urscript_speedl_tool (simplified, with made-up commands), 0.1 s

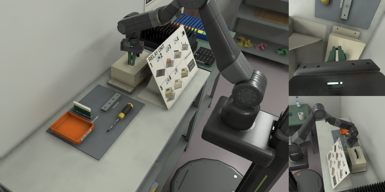R -26 772 1097, -1 100 -7, -98 0 21, 8. Base. Camera 934, 4 68 74, 100 -5 0

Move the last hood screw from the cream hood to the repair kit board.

speedl(in_tool([0.190, 0.076, 0.093, 0.00, 0.00, 0.00]), a=5)
rq_move(255)
set_base([0.000, 0.000, 0.00])
